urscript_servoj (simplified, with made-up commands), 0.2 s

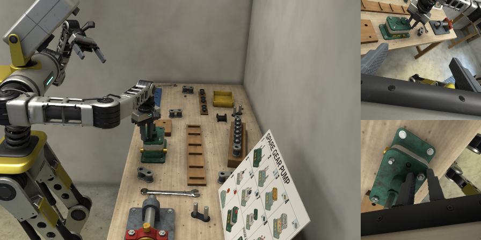R joints 89 8 -96 80 -90 84 121, 454 22 104, -1 0 -100, -76 -65 0, 22. L joints -22 51 85 143 -47 92 15, 220 271 350, 54 -70 -47, -59 -71 37, 110. Torso joints 419. Base. Camera 519 -1202 826, 5 88 -47, 100 -5 2
right: servoj([1.5456, 0.1393, -1.6703, 1.3901, -1.5694, 1.4655, 2.1136])
right: rq_move(205)
left: servoj([-0.3906, 0.8858, 1.4914, 2.4952, -0.8135, 1.5983, 0.2560])
left: rq_move(0)
set_torso([0.419])
set_base([0.000, 0.000, 0.0000])

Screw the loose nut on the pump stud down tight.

right: servoj([1.5425, 0.1439, -1.6659, 1.3957, -1.5699, 1.4652, 1.6085])
